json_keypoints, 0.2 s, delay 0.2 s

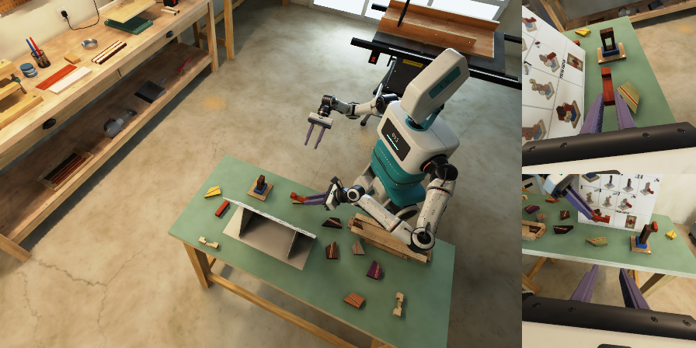R 441 -226 157, 52 62 -59, 76 -64 0, 46. L 563 85 115, 57 -43 -69, -65 -75 -7, 23. Base. Camera 1017 769 1349, -17 -58 -80, -97 25 3
{"right": {"points": [378.4, -300.0, 228.0, 415.8, -204.8, 157.1, 466.2, -247.3, 157.3]}, "left": {"points": [493.9, 136.7, 198.5, 548.8, 68.5, 113.7, 576.7, 100.5, 116.7]}, "base": [0.0, 0.0, 0.000]}

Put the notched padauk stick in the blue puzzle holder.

{"right": {"points": [378.3, -300.1, 228.0, 415.7, -204.8, 157.3, 466.1, -247.2, 157.4]}, "left": {"points": [545.0, 55.4, 164.0, 610.5, -7.7, 84.1, 629.2, 19.1, 84.8]}, "base": [-0.1, 0.0, 0.000]}
